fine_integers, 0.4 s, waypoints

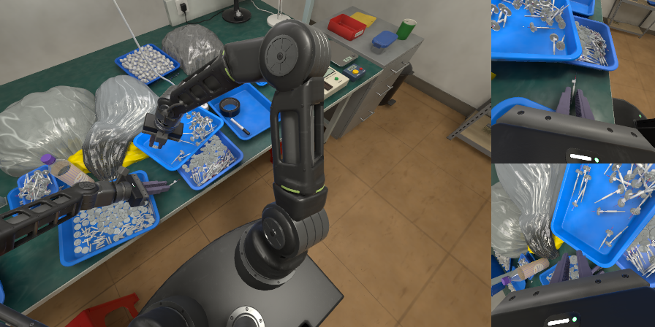R 579 -77 162, 41 33 -85, -48 -72 -51, 18. L 500 -18 17, -1 -72 -69, -100 2 0, 13. Camera 26 -42 780, 40 -32 -86, -62 -78 0
57851,-7711,16226,-25176,8214,-4185,1831,50028,-1794,1699,17292,-17566,7358,1318

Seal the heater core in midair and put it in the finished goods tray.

57806,-7742,16241,-25174,8217,-4186,0,50078,-1672,1622,17221,-17536,7435,28
